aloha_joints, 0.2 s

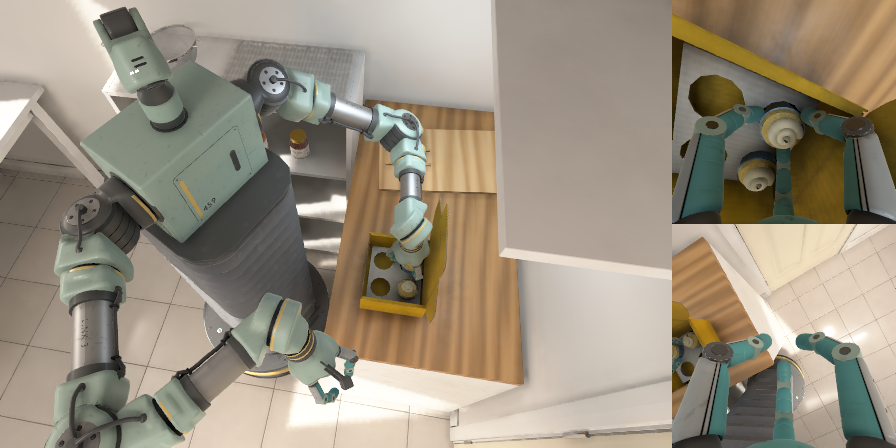R joints 97 40 -97 122 98 -94 -125, 513 -144 268, 42 6 -91, -46 -84 -27, 33, tips 0 -25 147, 21 12 147, -22 12 147. L joints 51 41 -68 103 93 -119 0, 471 251 49, 6 15 -99, 11 98 16, 49, tips 0 31 147, 29 -17 146, -29 -17 146. Torso joints 494. Base. Camera 602 -230 1099, -31 38 -87, 79 61 -2
[0.892, 0.708, -1.190, 1.805, 1.629, -2.079, -0.003, 0.35, 0.000, 0.031, 0.147, 0.029, -0.017, 0.146, -0.029, -0.017, 0.146, 1.701, 0.695, -1.686, 2.123, 1.707, -1.649, -2.188, 0.23, 0.000, -0.025, 0.147, 0.021, 0.012, 0.147, -0.022, 0.012, 0.147, 0.494, 0.000, 0.000, 0.000]

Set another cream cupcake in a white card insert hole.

[0.891, 0.708, -1.188, 1.803, 1.626, -2.077, -0.006, 0.36, 0.000, 0.032, 0.147, 0.031, -0.017, 0.146, -0.030, -0.018, 0.146, 1.701, 0.695, -1.686, 2.123, 1.707, -1.649, -2.188, 0.23, 0.000, -0.025, 0.147, 0.021, 0.012, 0.147, -0.022, 0.013, 0.147, 0.494, 0.000, 0.000, 0.000]
